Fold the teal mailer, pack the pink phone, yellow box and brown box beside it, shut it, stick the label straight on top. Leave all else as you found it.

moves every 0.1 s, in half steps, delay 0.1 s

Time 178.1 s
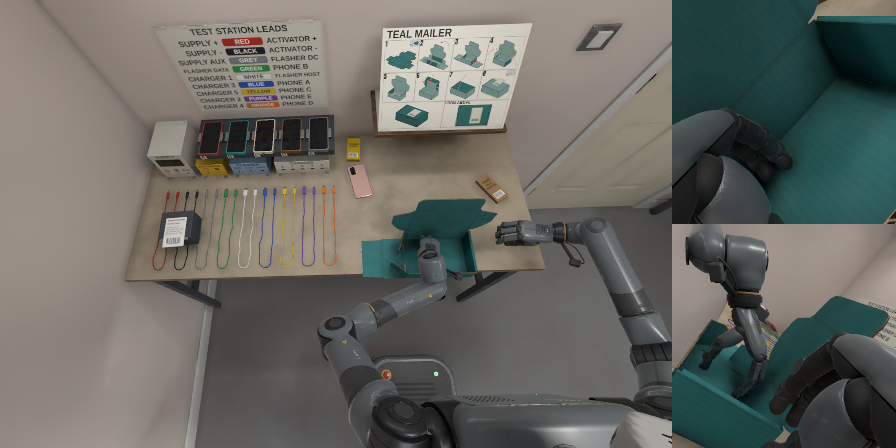C567 R634749342450586510416449517021t517527623i525564625m506564624r486564621e684704250 L578774339500600500476500403063t516492624i527413625m506411624r484410621e499708264

R505510589507522524500t500504500i500495500m500495500r500495500
R487512585506514517500t500504500i500495500m500495500r500495500
R458510574504506510500t500504500i500495500m500495500r500495500
R428508564503504506500t500504500i500495500m500495500r500495500
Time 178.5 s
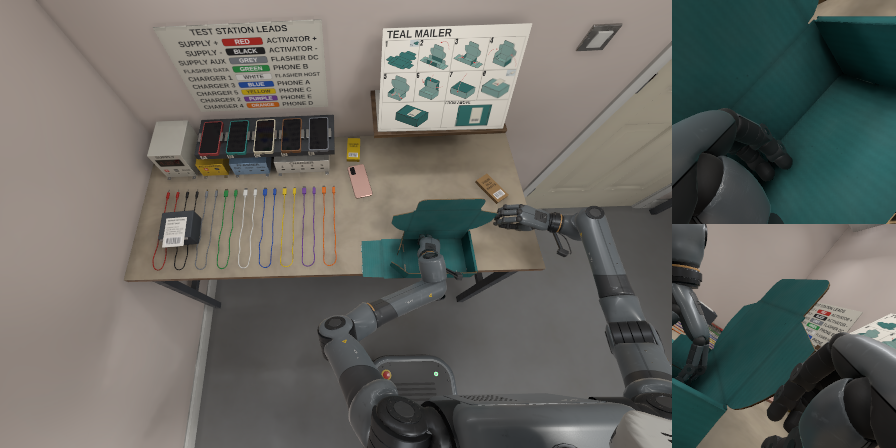C567 R633751360438576521428435525010t517531623i524558625m506558625r486558621e674705262 L578774339500600500476500403064t516492624i527412625m506411624r484410621e499708264

R435506529503502503500t500504500i499495500m500495500r500495500
R474504480t500504500i500496500m500496500r500496500e512520470
R501502442500504500500t500504500r500497500
R499502424500508500500t500504500
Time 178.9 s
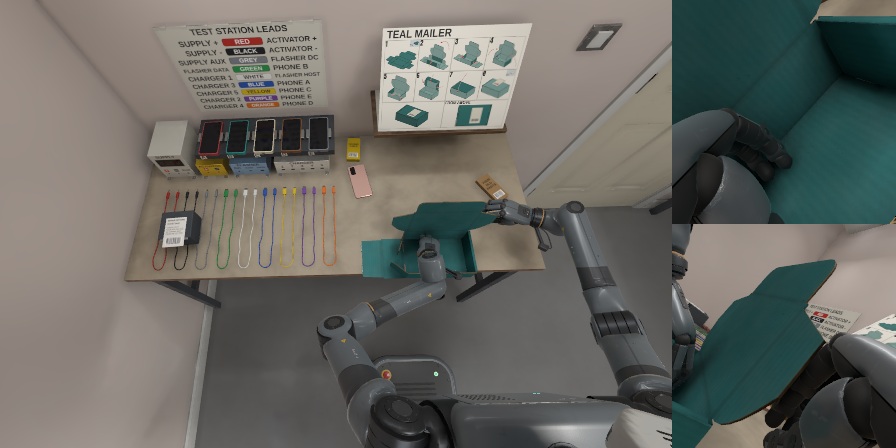C567 R623751362437574523430433525000t517536623i524552625m506552625r487553621e667705268 L578774339500600500476500403065t517493624i527412625m506411624r484410621e499708264

R477502427500512500500t500504500
R450502440500514500500t500504500
R429504453500516500500t501503499i500498499m500499499
R418506461499522501500t501508497i500497499m500498499e501522436
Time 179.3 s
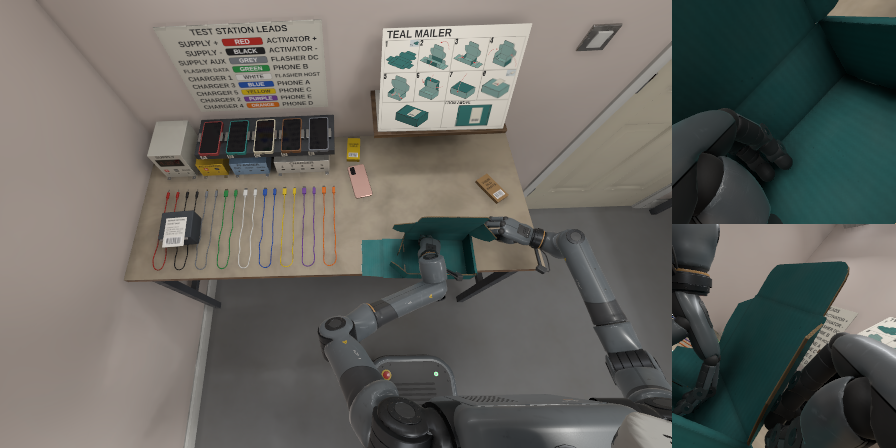C567 R618751348440575529432434532000t516538624i524549624m506551625r487551621e675713247 L578774339500600500475500403065t515494624i527413625m506412624r484410621e499708264

R414506477499528501500t501504499i500499500m500499500
R415504498501530501500t501504499i500499500m500501501
R429502518501526501500
R456500533501518501500i500498499 Lt502501500
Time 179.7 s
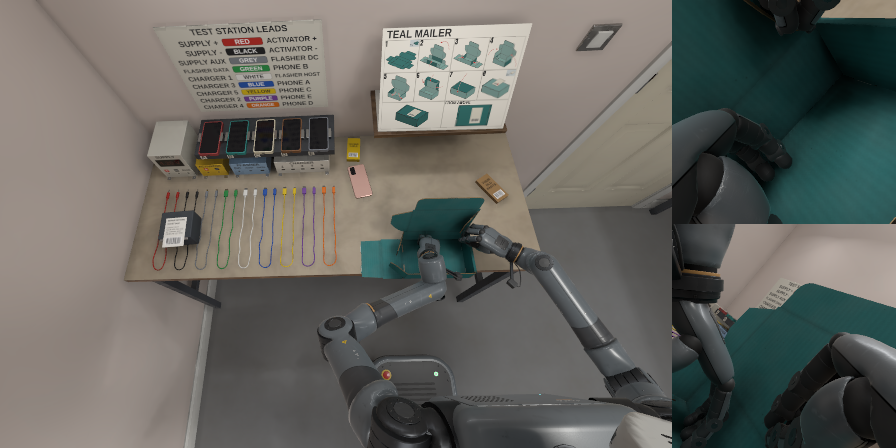C567 R601752345447575540441433545000t517539623i524551625m506550624r487550620e674717236 L578774339500600500476500403066t515494624i527412625m506411624r484410621e499708264

R480500531501510501500 Lt502500500
R493502518
hold
hold
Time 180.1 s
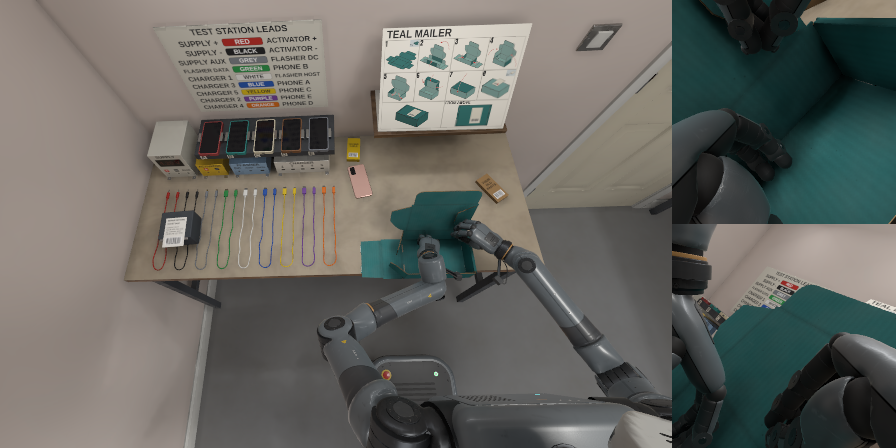C567 R597752349449574544444433549000t517539623i524551625m506550624r487549620e671718238 L578774339500600500476500403066t515494624i527411625m506411624r484410621e499708264

Lt501501500
hold
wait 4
R501500490t501500500i500502500m500504501r500506502 Lt501502500i500499500
R503500475t500486501i501516502m500514502r499516503 Lt501504500i500497500m500497501r500498500
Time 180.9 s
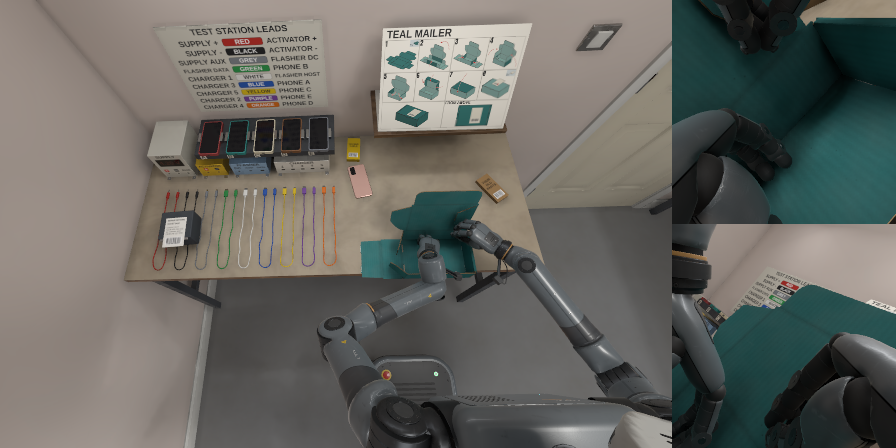C567 R597752349449574544444433549000t517539623i524551625m506550624r487549620e671718238 L578774339500600500476500403067t515494624i527411625m506411624r484410621e499708264

R504500465t500472501i503529502m500531502r497534502 L497506497t501506500i501495500m500494501r500496500
R505500460t500469500i503530500m500532500r497534500 L499498496t501507500i501494500r500495500
R507500456i502522498r498527498 L497476494m500494500
R507498453m500511498r499515497 L499448493
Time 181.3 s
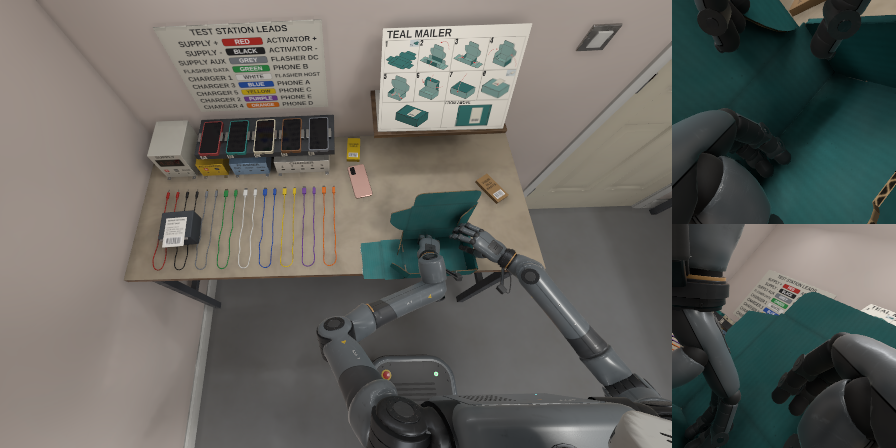C567 R598751341449574544444433549052t517512624i527580626m506582626r484582622e673718232 L578773338500600500476500403078t516500624i528406625m506406625r483406621e499708264

R504498453r500505499 L496418490e472476509
R501498456r500499500 L490402485m500501500e465470510
R498498467497502497500r500497501 L480414480m500501500e462472502
R496498479494504494500 L470438473500498500500
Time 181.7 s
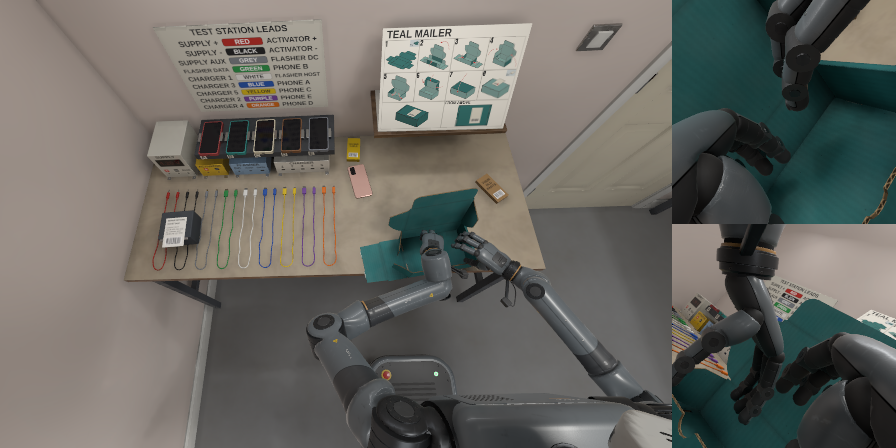C567 R600751332450574544444433549066t517506624i527587625m506588624r484590621e676717223 L576756336500600500476500403080t516501624i528405625m506405625r483405621e493704265

R490496487490510490500 L457460469
R487496493484516485500r500499500 L446476467499496501500
R487496496481522482500 L437484464
R489496497479524479500 L437488464499496499500
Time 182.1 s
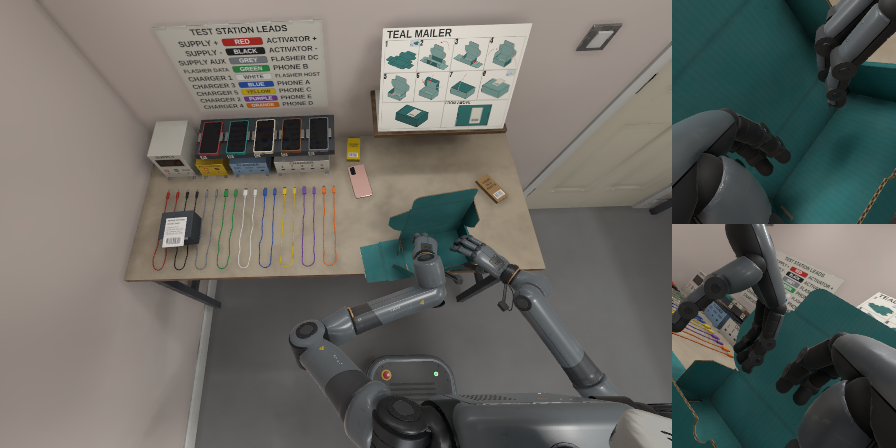C567 R598750330461582541444443560066t517506624i527588625m506588624r484588621e667722216 L566748329500600500478500402080t516501624i528405625m506405624r483405621e483700260

R489498500477524480500e407524490 L440494467499496499500
R489500503476526482500e435514509 L442502465499496501500
R489504509476526482500e462510527 L440512455499496501500e451472447
R487508516476526485500e476506541 L434524438500496500500e448468433
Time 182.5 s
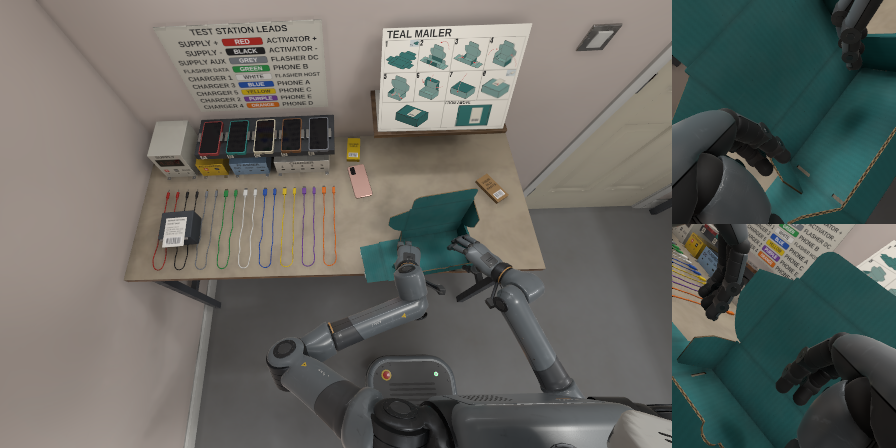C567 R596751329479593530450463578066t517506624i527588625m506588624r484588621e648727213 L553747321500600500481500402080t516501624i528405625m506405624r483405621e472696250

R486516520476526488500e482504552 L439530434500496500500e455470428
R488522524474524486500e485502558 L449530438500496500500e467474437
R490542527473522488500e499498569 L468524458
R492568531474520489500e519492575 L488514477
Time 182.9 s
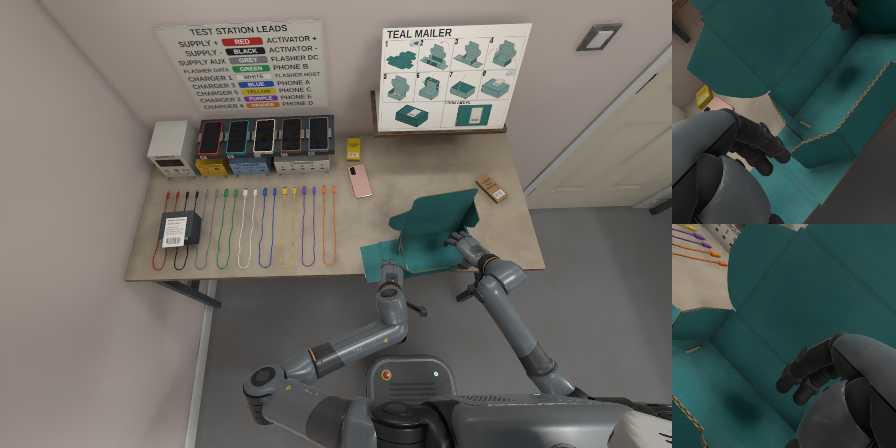C567 R594755333494599515463484592066t517506624i527588625m506588624r484588621e644728224 L541753307500600500484501401080t516501624i528405625m506405624r483405621e463690235

R499584530479516493500e525488566 L498508490
R504610521482512496500e517490542 L503508494
R500506508500500500500i500501500 L500504508
Rt504504501
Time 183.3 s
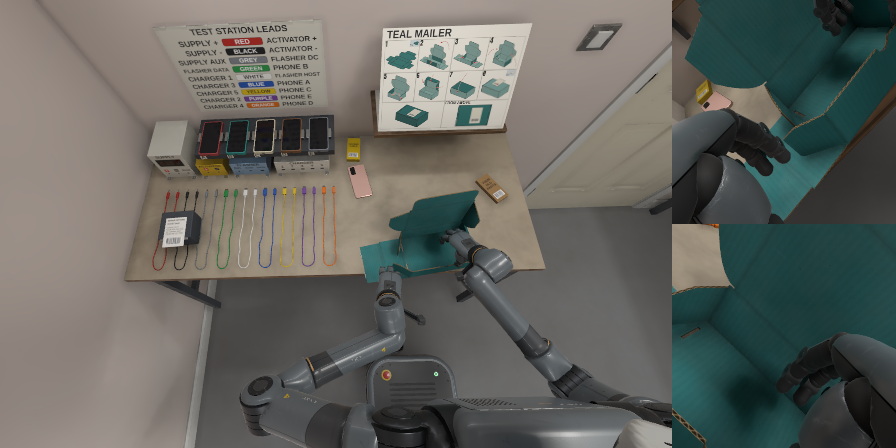C567 R593759336500600502470498595069t514503623i527588625m506588624r484588621e646726238 L540754304500600501484501401080t516501624i528405625m506405624r483405621e462689232

hold
Rt502505501
Rt502506501
R501506499t502505501
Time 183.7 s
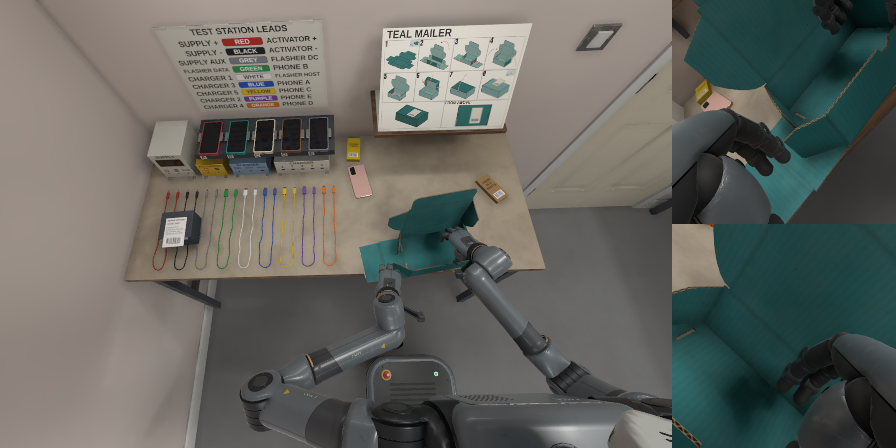C567 R593758338500600503470497595068t517504623i527588625m506588624r484588621e646726238 L540754305500600500484500401080t516501624i528405625m506405624r483405621e461689233

Rt502504501
R500504500
hold
R501502499t501505500 Lt501502500i500498500m500498500r500498500
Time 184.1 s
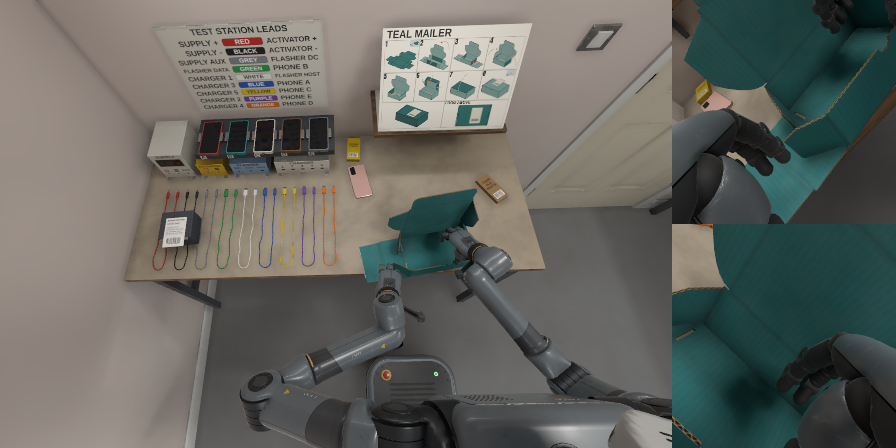C567 R593758338499600504470496595068t517504624i527588625m506588624r484588621e646726238 L540754305500600500484500401080t516501624i528405625m506405624r483405621e461688232

R502500516499490501500 L514502494500490500500t501508499i501492500m500492500r499493500
R502496538494478500500 L530504487500474500500t501511498i501492499m500488500r499490500
R502500541496478499500 L531506486500474500500i501492498r499491500
R502510527499486501500t499500500 L521510493500484500500t500504499
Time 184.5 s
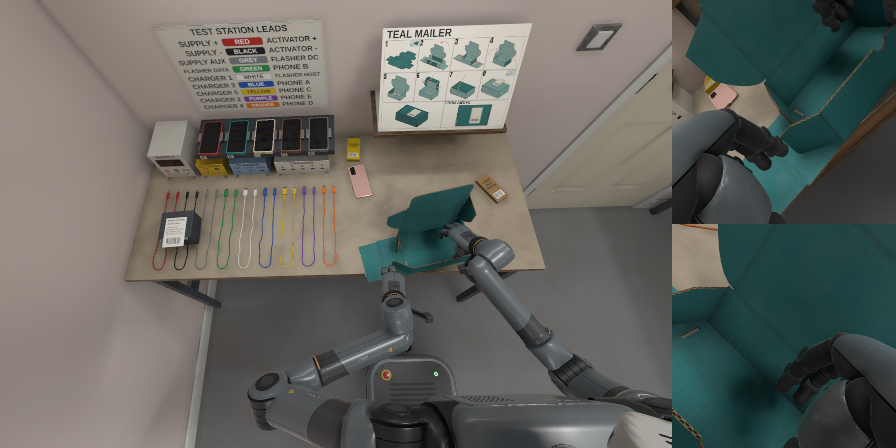C567 R593758343500600501461499592064t518508624i527588625m506588624r484588621e647725243 L544754303501600500495500400096t517510623i529398625m506395625r482396621e464694232

R502536510t499497500 L510520496501492501500
R500564500500498500500 L501532496i500497499
R499574499 L499540499500500500500
R500566500 L499540501
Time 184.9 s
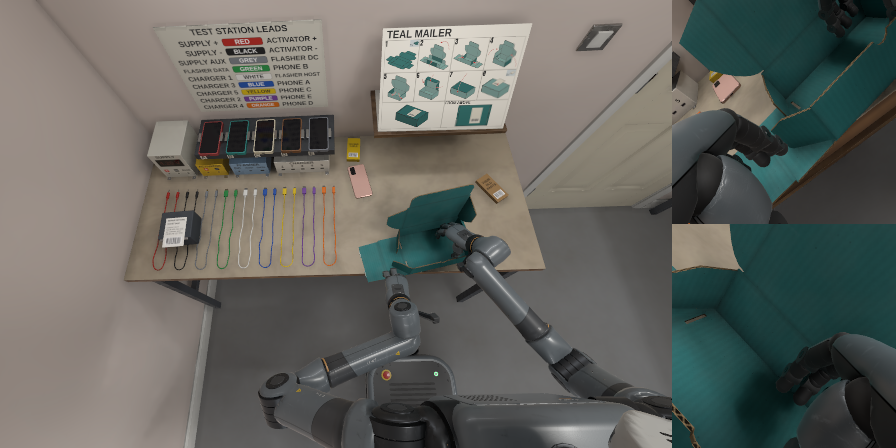C567 R593767345500600500457500590066t517506624i527588625m506588624r484588621e648724246 L546759303500600501501501400096t517513622i529395624m506393625r482393621e468700232

R501550501 L500528503
R501532499
R500514497
R501516496
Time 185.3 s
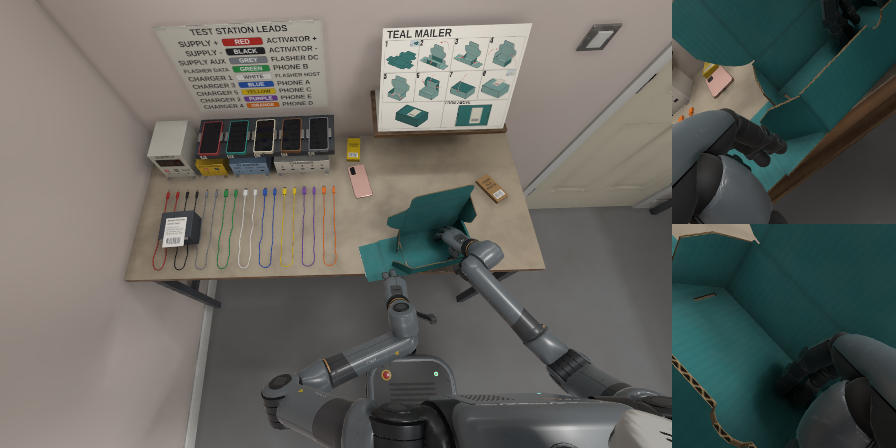C567 R593775345499600500457499590067t517505624i527588625m506588624r484588621e647724245 L546764303500600501500501400096t517513622i529394624m506393625r482393621e470701231

L500502503
Rt501500500
hold
hold
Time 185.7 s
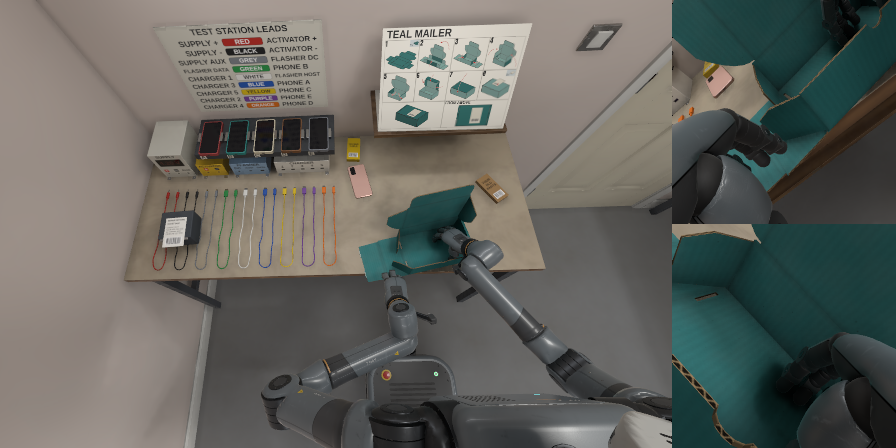C567 R593775345500600500457500590067t516505624i527588625m506588624r484588621e646724246 L546764303500600501501501400096t517513622i529394624m506393625r482393621e470701231

L506522523500496500500e514510517
L512540545500492500500
Rt501500500 L516532555
L520512554500498500500
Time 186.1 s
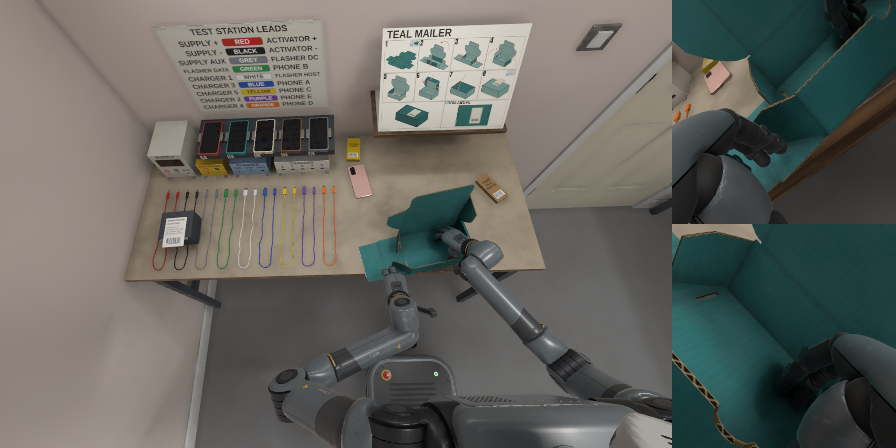C567 R593775345500600500457500590067t516505623i527588625m506588624r484588621e646724246 L547770309500600501504501400096t517513622i529394624m506393625r482393621e473704234

L532502548
Rt502501500 L543500539
L551500528
L555500515e538518532
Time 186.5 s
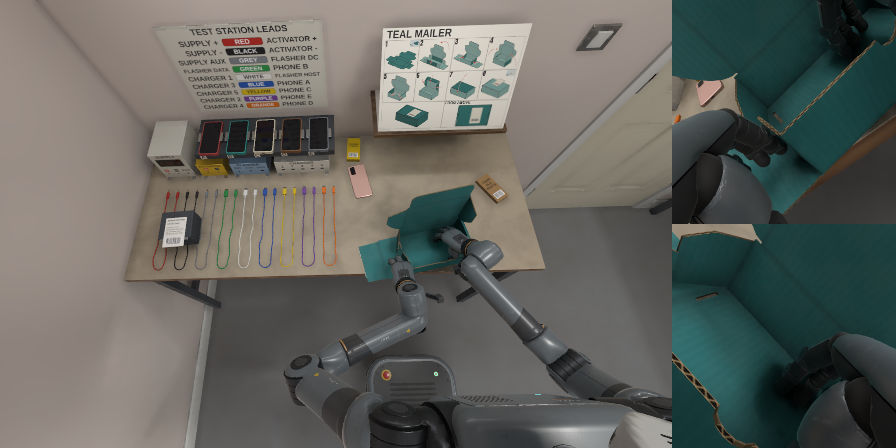C567 R593775345500600500457500590067t516505623i527588625m506588624r484588621e646724246 L554770318500600501505501400096t517513622i529395624m506393625r482393621e481709242

L561500501500500500500e538516527
L552500490i500499500
Rt502501501 L511500500i500499500
R503514497 L462500513
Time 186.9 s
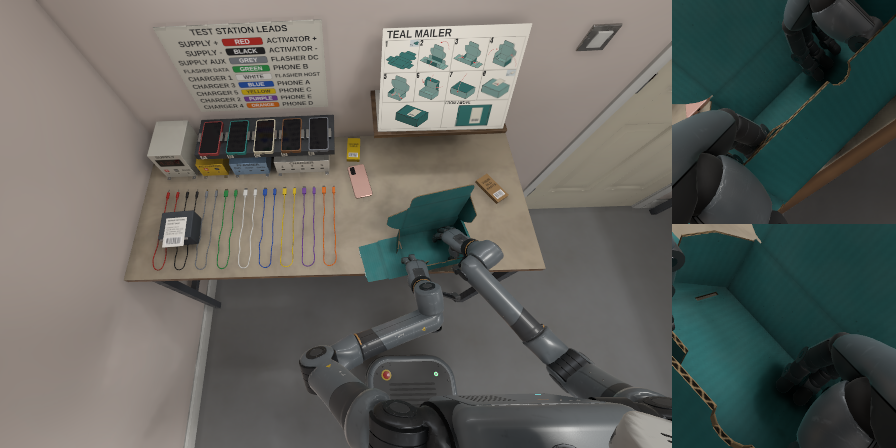C567 R593775345500600500457500590067t517504623i527588625m506588624r484588621e646724246 L565770318500600500505500400096t517513622i529394623m506393625r482393621e489712247

Rt502501501 L428500511
L418500495
L426498475i500499500e440466461
L437496461501500499500
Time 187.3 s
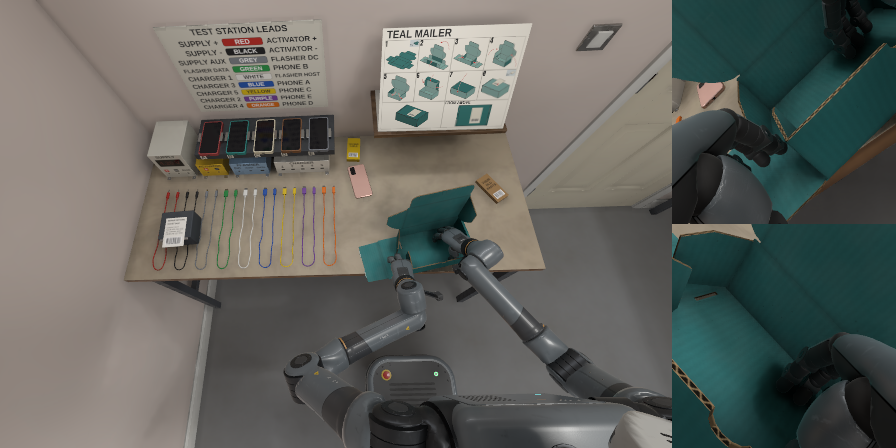C567 R593775345500600500457500590068t517504624i527588625m506588624r484588621e646724246 L550770318500600501505501400096t517513622i529395624m506393625r482393621e480708243

L450496465506502494500
Rt501502500 L460500478511504491500
L465504490518506487500
L469502500524506481500
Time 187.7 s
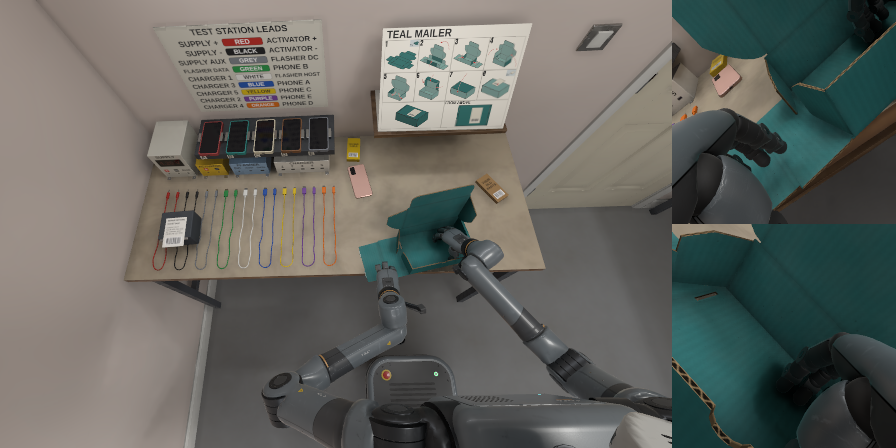C567 R593775345500600500457500590067t517505624i527588625m506588624r484588621e646724246 L541769312505600507503507400096t517513622i529394623m506393625r482393621e470701232

L475498503527508479500
L482494507528508477500
L485490510529508476500
L490486510529508476500
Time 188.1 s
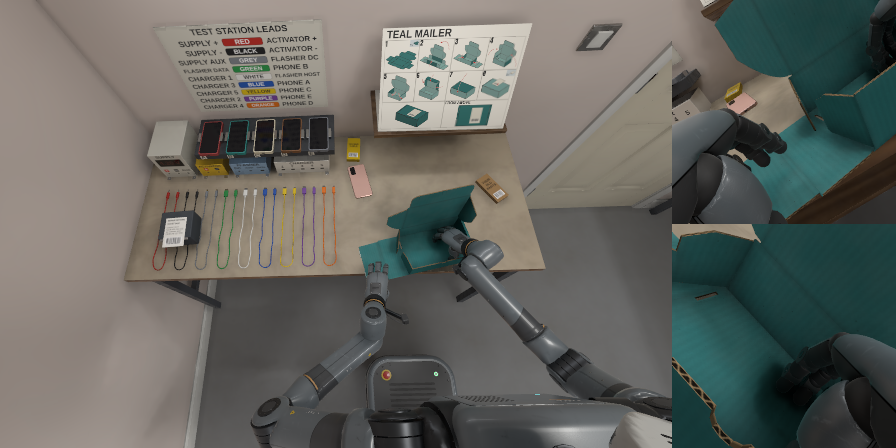C567 R593775345500600500457500590067t517505623i527588625m506588624r484588621e646724246 L536767313521594526500527404096t517513622i529394623m506393625r482393621e467699220

L492486506524506479500
L493488504518504484500
Rt502502501 L499488507517504486500
L496490504515502484500
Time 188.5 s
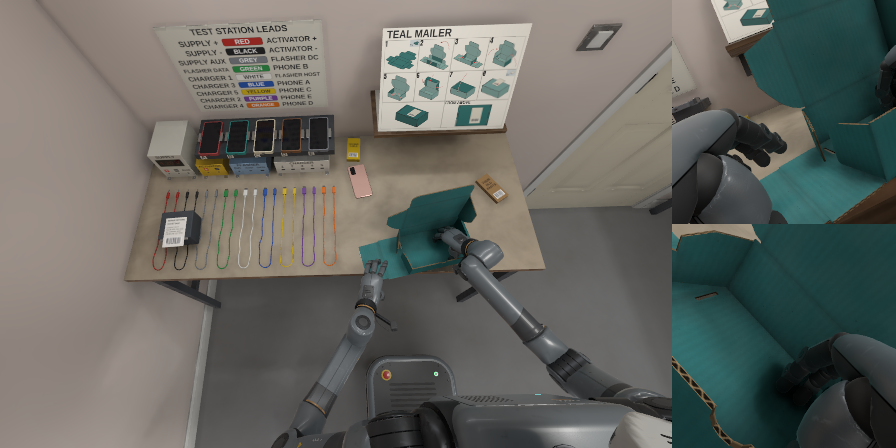C567 R593775345500600500457500590067t517505623i527588625m506588624r484588621e646724246 L535763315535585540499543410096t517513622i529394623m506393625r482393621e475706203

L490490499515502484500
L489488497518502484500
L490486499521500481500
L486490497522496480500e586514492
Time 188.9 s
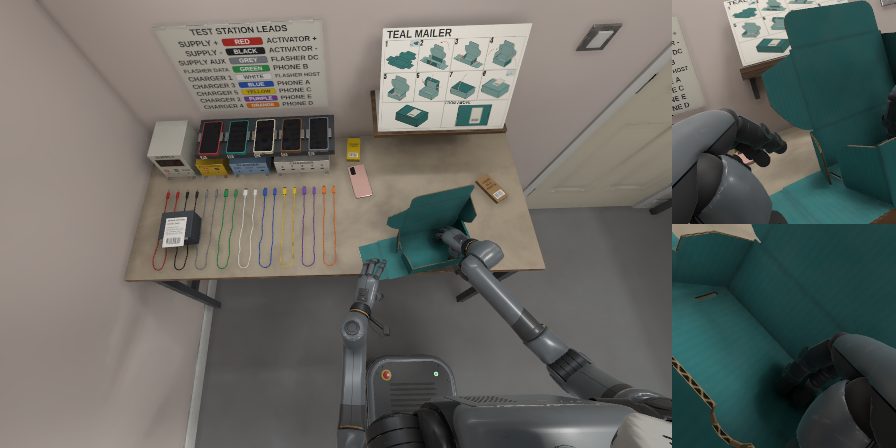C567 R593775345500600500457500590067t517505624i527588625m506588624r484588621e646724246 L533760315545574550503554416096t517513622i529394623m506393625r482393621e507719188

L482494496522492480500e568508497
L479500499522486477500e565506502
L480506500522480477500e559504508
Rt502502500 L480508503521476479500e551504511
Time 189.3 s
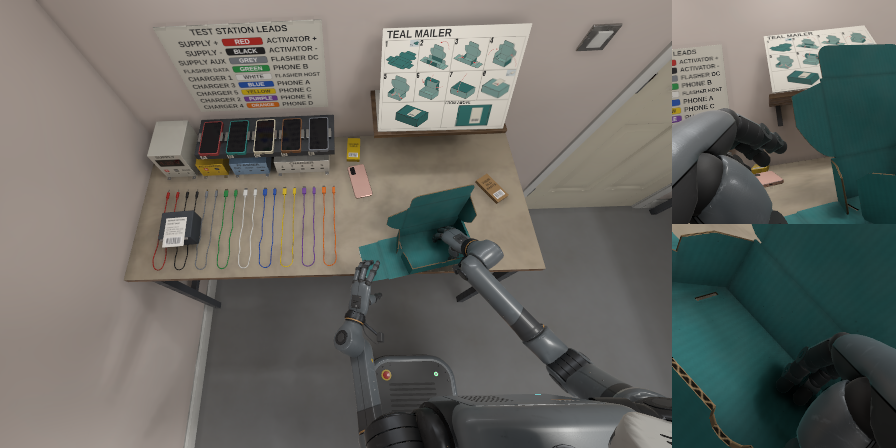C567 R593775345500600500457500590067t517505624i527588625m506588624r484588621e646724246 L529759314551556565519566427096t517513622i529394623m506393625r482393621e524721187

L480514506518474479500e545504517
L480518509517476480500e541506524
L485528510513480484500e529508528
L492542511507486490500e507510530
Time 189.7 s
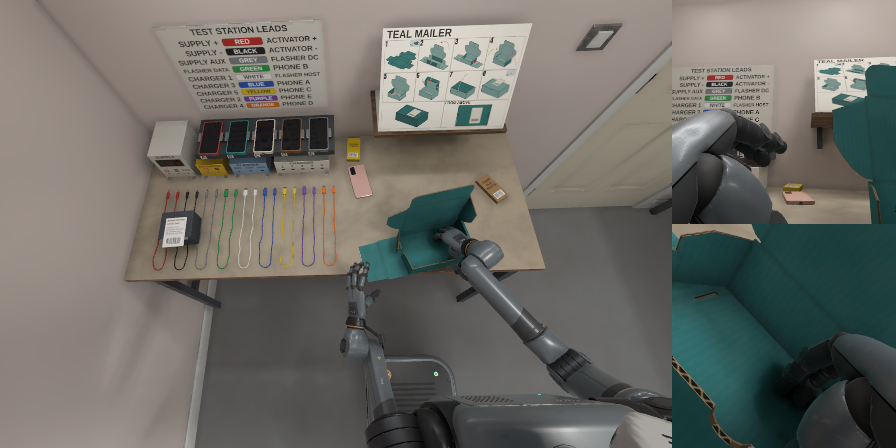C567 R593775345500600500457500590067t517505624i527588625m506588624r484588621e646724246 L524761315545538580542571443096t517513622i529394623m506393625r482393621e534722190

L497552517503494497500e488512533
Rt501502500 L500556523500498500500e472514537
L499546535e465516541
L493524555e468514550
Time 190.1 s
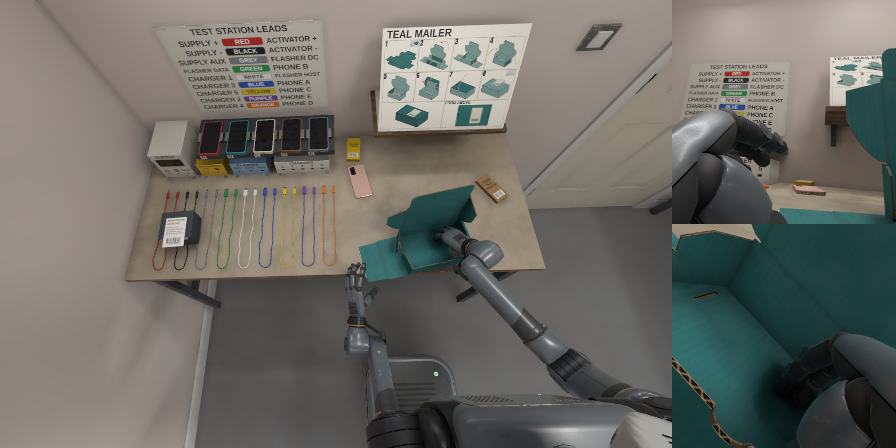C567 R593775345500600500457500590067t517505624i527588625m506588624r484588621e646724246 L523772319543535584546571447096t517513622i529394623m506393625r482393621e532725198

L491506558
L495500534
hold
hold
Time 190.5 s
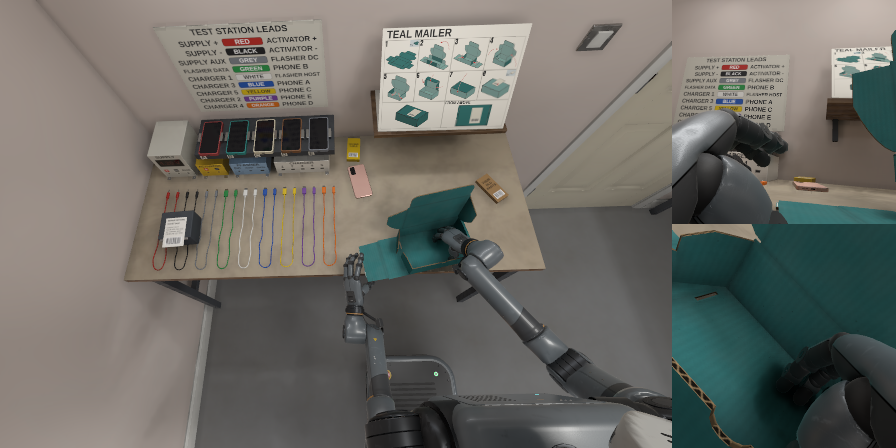C567 R593775345500600500457500590067t517505623i527588625m506588624r484588621e646724246 L522774328543535583546571447096t517513622i529394623m506393625r482393621e527727207

L500464500
L500428503
L507414507
L516414513
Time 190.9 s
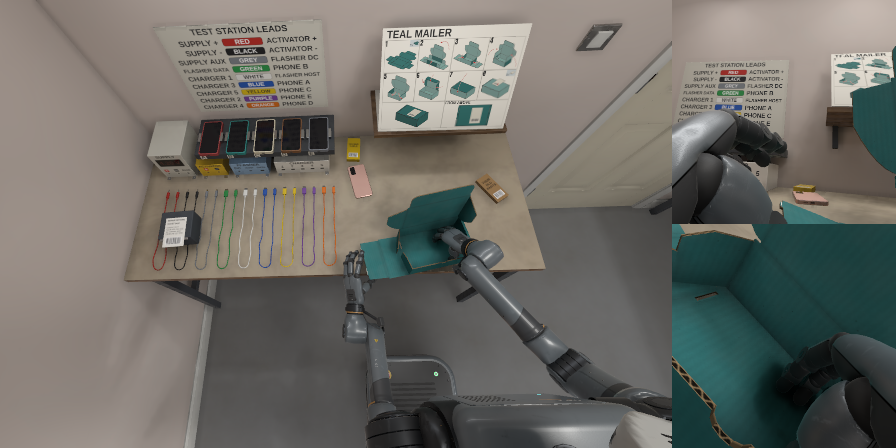C567 R593775345500600500457500590067t517505623i527588625m506588624r484588621e646724246 L522764328543535583546571446096t517513622i529394623m506393625r482393621e528726202

L530420515e508494474
L543424517e510494479
L552432515e513494484
L565438516e520494491
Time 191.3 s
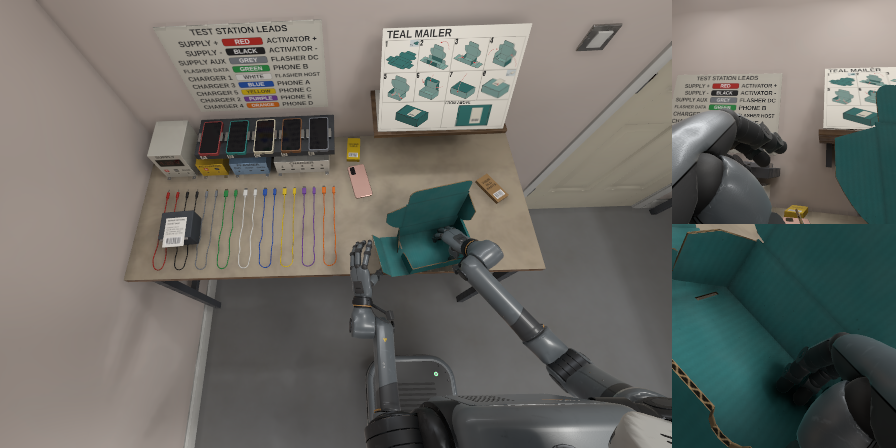C567 R593775345500600500457500590067t517505623i527588625m506588624r484588621e646724246 L529747331543535583546571446096t515514621i529394623m506393625r482393621e530725196

Rt502503501 L574452516t503498501e530496498
L574464519t504498501e535498504
L548480514e524498504
Lt501500500e509500503
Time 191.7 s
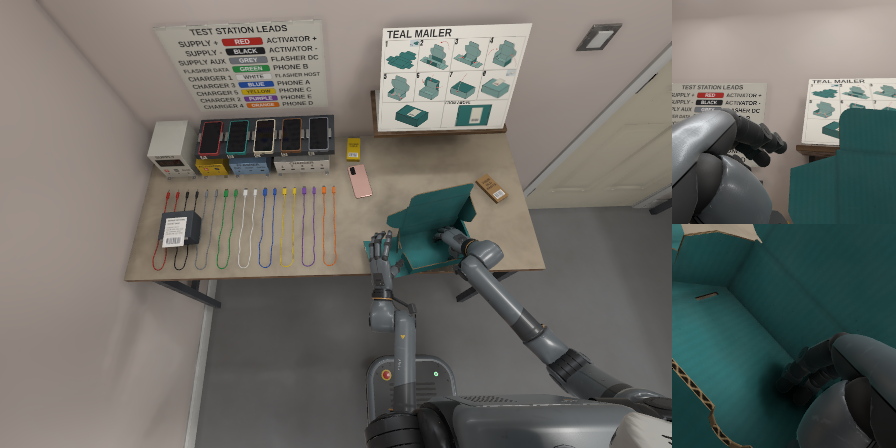C567 R593775345500600500457500590067t517505624i527588625m506588624r484588621e646724246 L543737334543535583546571447096t518512622i529394623m506393625r482393621e535724195

L499502501500500500500t499501500
hold
hold
hold
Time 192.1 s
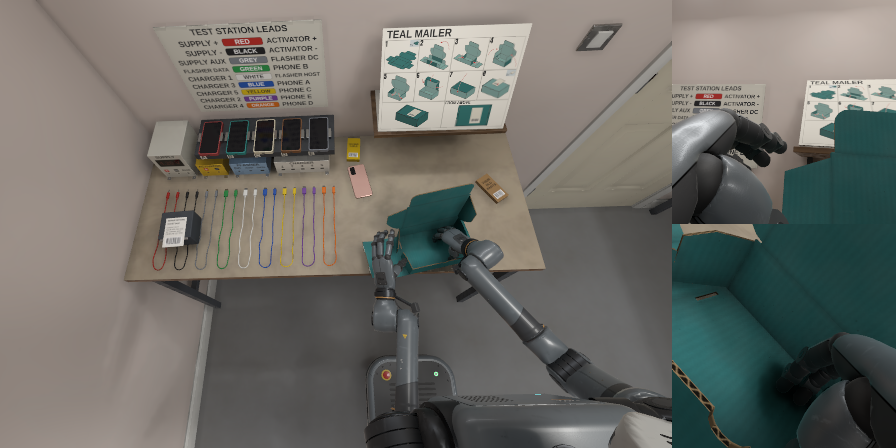C567 R593775345500600500457500590067t517505624i527588625m506588624r484588621e646724246 L544736334543535583546571447096t517513622i529394623m506393625r482393621e536724196

L501504504
hold
Rt501502500
hold
hold
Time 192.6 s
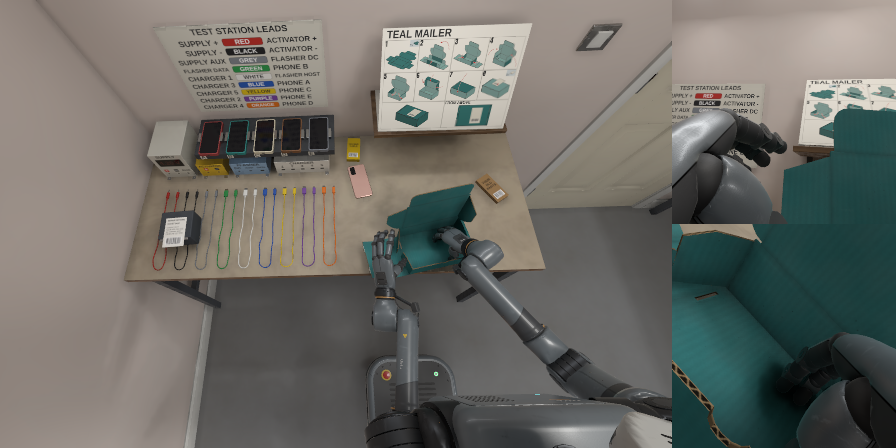C567 R593775345500600500457500590067t517505624i527588625m506588624r484588621e646724246 L544737334543535583546571447096t517513622i529394623m506393625r482393621e536724196

hold
Le483502497
Le472502497
Le472502497
Le475502497
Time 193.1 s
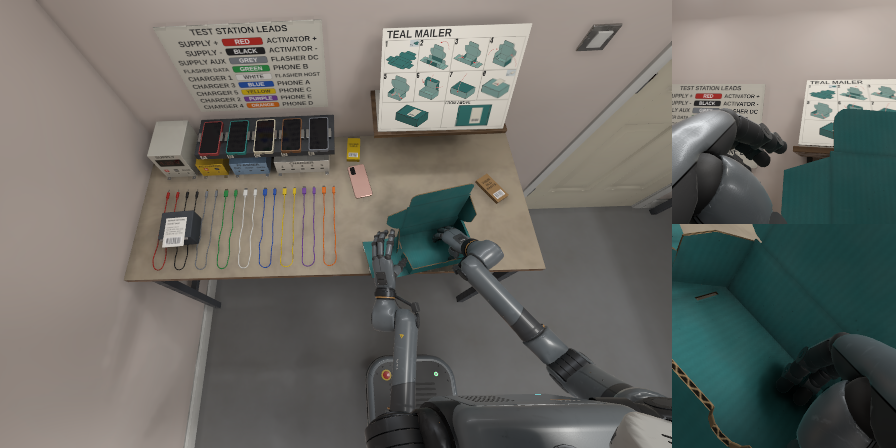C567 R593775345500600500457500590067t517505624i527588625m506588624r484588621e646724246 L544737334543535584546571447096t517513622i529394623m506393625r482393621e533724195

L500502503e473502499
L500502503e472500500
Le470500499
Le469500500
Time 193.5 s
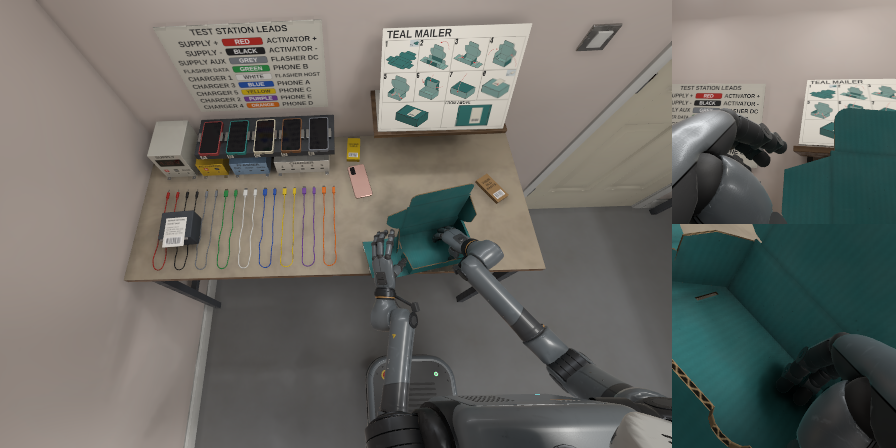C567 R593775345500600500457500590067t517505624i527588625m506588624r484588621e646724246 L544737334543535584546571447096t517513622i529394623m506393625r482393621e528724195

Le466500500
L499500501e460500503
Le452498506
Rt502502500 Le445496510
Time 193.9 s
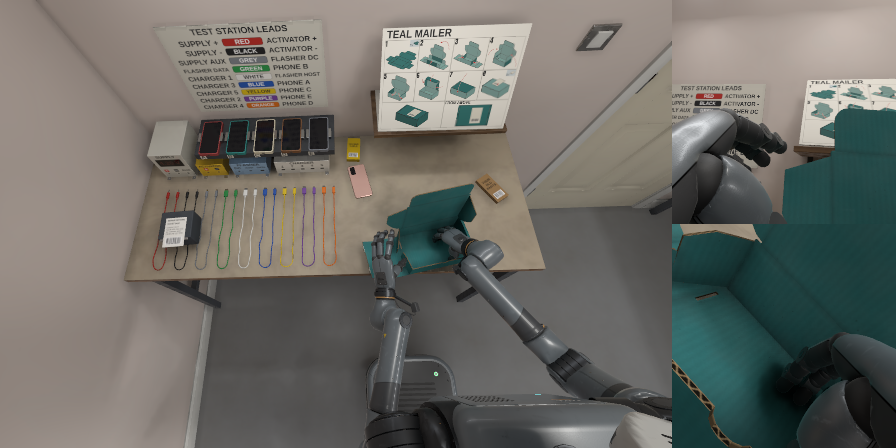C567 R593775345500600500457500590067t517505624i527588625m506588624r484588621e646724246 L544737334543535583546571447096t517513622i529394623m506393625r482393621e520724196

Le432492518
L499502504e421488526
Le413484535
L496502507499500501500e417480542
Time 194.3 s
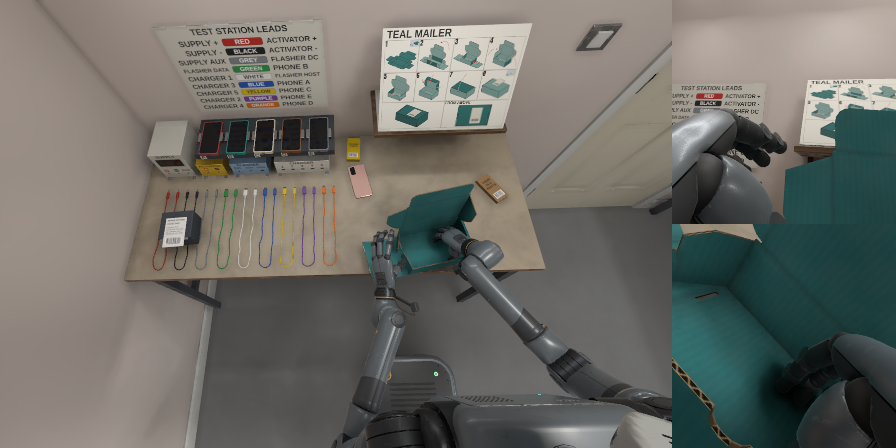C567 R593775345500600500457500590067t517505623i527588625m506588624r484588621e646724246 L544737334543535583546571447096t517513622i529394623m506393625r482393621e506723199

L482510541490494496500e455492551
L467520580480488489500e491506567
Rt502502501 L463530595474486483500e495508579
L464540591472486483500e487498585
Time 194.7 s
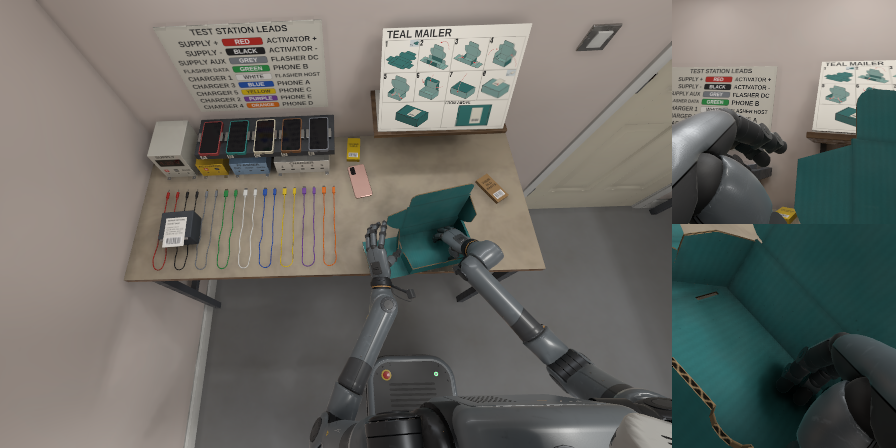C567 R593775345500600500457500590067t517505623i527588625m506588624r484588621e646724246 L539740345540540582553563444096t517513622i529394623m506393625r482393621e496721210

L468546572470486482500
L474550553470484482500
L483558528469484480500
L492562511470486479500
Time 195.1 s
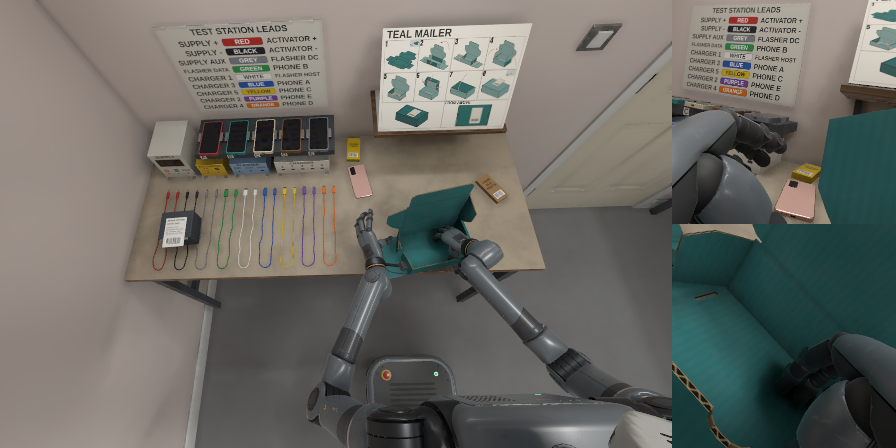C567 R593775345500600500457500590067t517505624i527588625m506588624r484588621e646724246 L533751359538552577567542439096t517513622i529394623m506393625r482393621e494721227

L500564497474488483500
L510564490479490485500
L527548484487494490500
Rt501503500 L545526483
